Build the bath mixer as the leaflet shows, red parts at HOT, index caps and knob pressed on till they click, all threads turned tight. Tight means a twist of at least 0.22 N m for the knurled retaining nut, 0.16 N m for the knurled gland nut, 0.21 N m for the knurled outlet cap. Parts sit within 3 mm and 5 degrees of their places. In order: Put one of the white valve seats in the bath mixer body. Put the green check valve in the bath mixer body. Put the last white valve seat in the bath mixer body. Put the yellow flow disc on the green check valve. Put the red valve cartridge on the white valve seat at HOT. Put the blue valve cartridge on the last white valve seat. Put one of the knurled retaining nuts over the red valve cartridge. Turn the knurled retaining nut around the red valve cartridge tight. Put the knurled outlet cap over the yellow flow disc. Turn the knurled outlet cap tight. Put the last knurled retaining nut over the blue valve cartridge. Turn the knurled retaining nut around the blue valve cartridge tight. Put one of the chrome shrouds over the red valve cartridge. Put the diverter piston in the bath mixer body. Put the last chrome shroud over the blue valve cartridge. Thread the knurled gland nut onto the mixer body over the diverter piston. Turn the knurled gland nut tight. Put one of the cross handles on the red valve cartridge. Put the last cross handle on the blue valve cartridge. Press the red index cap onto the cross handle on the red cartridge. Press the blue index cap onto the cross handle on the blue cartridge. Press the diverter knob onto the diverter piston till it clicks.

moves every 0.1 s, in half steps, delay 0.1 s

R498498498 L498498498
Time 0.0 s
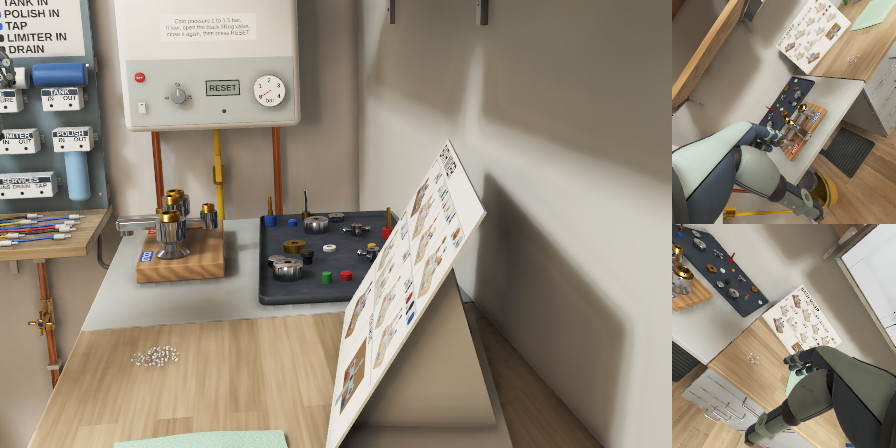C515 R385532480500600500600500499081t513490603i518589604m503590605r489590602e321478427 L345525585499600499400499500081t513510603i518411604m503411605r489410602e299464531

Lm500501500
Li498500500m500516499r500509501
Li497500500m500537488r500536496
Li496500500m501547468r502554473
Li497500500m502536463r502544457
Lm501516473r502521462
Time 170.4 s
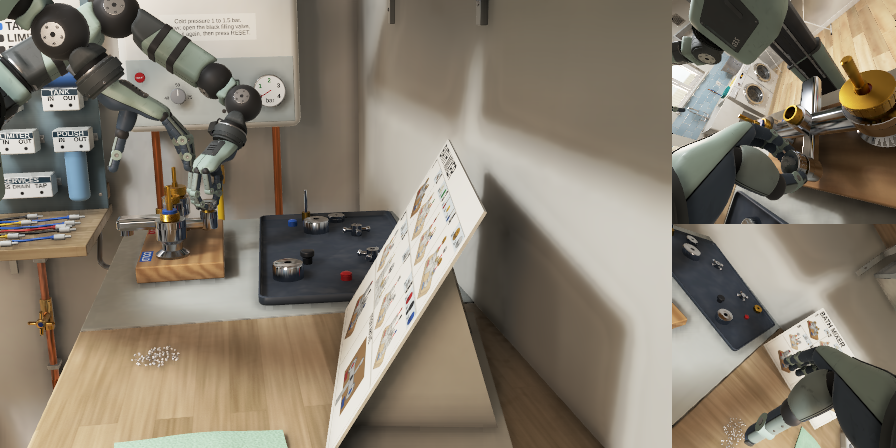C515 R438546501500600500599500515081t513490603i518589604m503590605r489590602e387488439 L441583594500600499562501578023t515480604i520443605m505445605r491466552e397496621

L496498502502524500500t499468487r500500498
L494496502500520500500r500500498
L494496502500516500500
L494496502500512500500t496469487m501513494r500499498
L494496502500510500500
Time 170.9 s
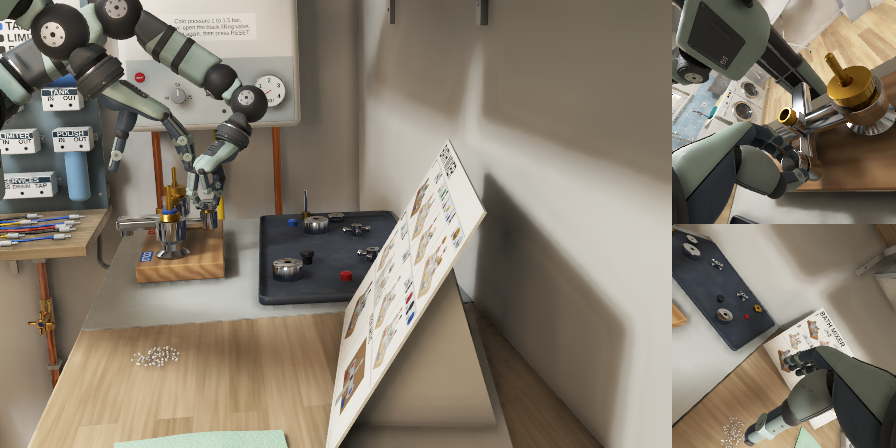C515 R439546501500600500599500515081t513490603i518589604m503590605r489590602e387488439 L441583594500600499575500566022t518479604i520443605m503446605r491466550e400496616

L494496502500510500500t494469487i498519494r500499498
L496498502500500500500
Lt493469487r500499499
hold
Lt492469487r500499499
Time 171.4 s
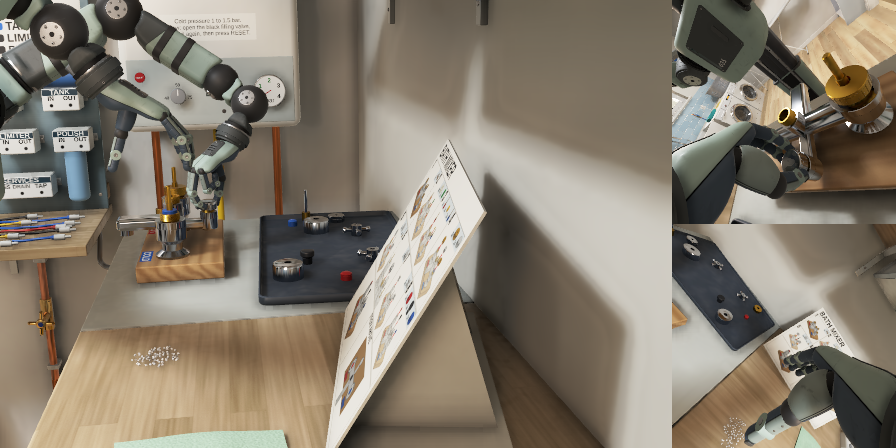C515 R438546501501600500599499515081t513490603i518589604m503590605r489590602e387488439 L441583594500600499576500565022t518479604i521443606m504446605r491465547e400496615

hold
Lt496471489i497516494m501512494
Lt496487497i499508498m501506498
Lt500501500i501500500m500500501r500500501
Li500499500m500499500
Li500499500
Lt499500500m500499499
Lt499501500i500498500m500498500
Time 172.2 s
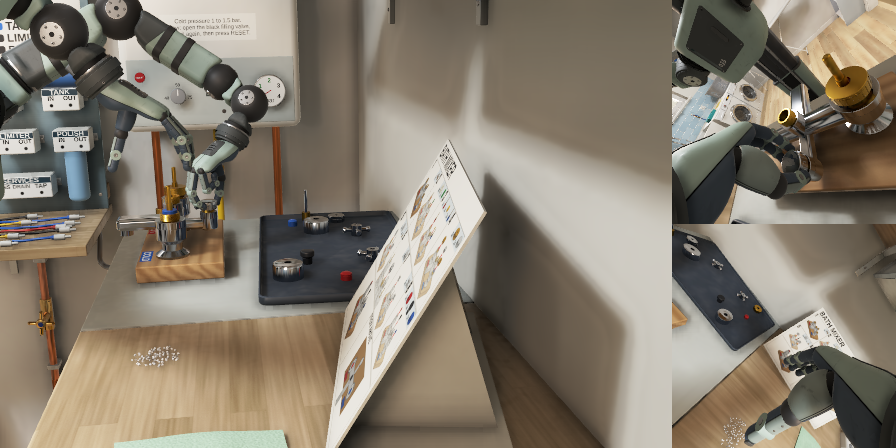C515 R438546501500600500599499515081t513490603i518589604m503590605r489590602e387488439 L441583594500600499576501565027t519482605i521441606m503444605r491464547e400496615

Lt498505500i500495500m500494500r500501501
Lt496504500i499496500m501493500r500501504
Lt496502500r500502505
Lt496499500m501498500r500501505
Lm501500500r500501504
L498498500i500501500r500500503
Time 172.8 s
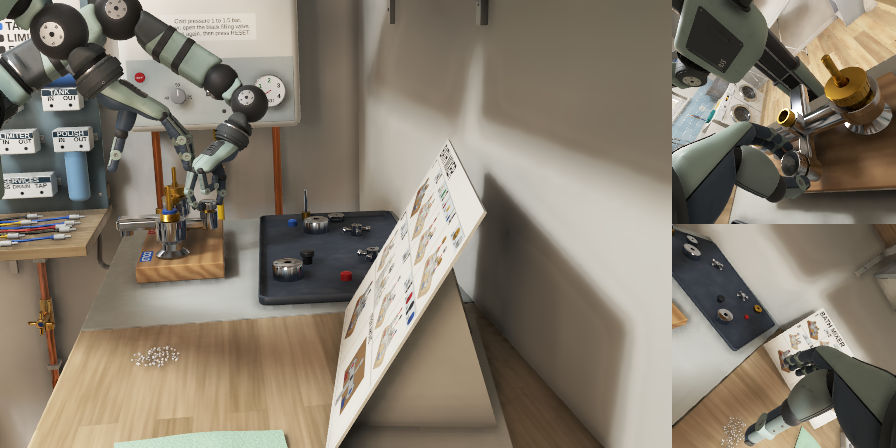C515 R438546501500600500599499515081t513490603i518589604m503590605r489590602e387488439 L440583594500600499576500565036t514485605i520437606m504437605r491466552e400496615

hold
hold
L498476502500498500500
L506456506500490500500t500501500i500498500m500499500
L528458522500466498500t500505500i500495500m500495500
